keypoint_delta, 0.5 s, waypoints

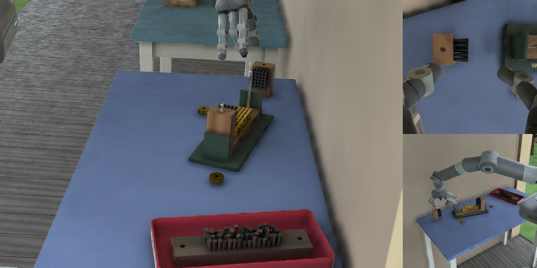R 150 568 1644, 34 92 -17, -37 -4 -93, 76, tips 0 -51 176, 30 125 157, 0 49 178, -30 122 159. Camera 729, 2 46 89, 100 -4 0

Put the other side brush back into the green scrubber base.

R519528526504500507502501498t500500500i500500500m500501500r500504496
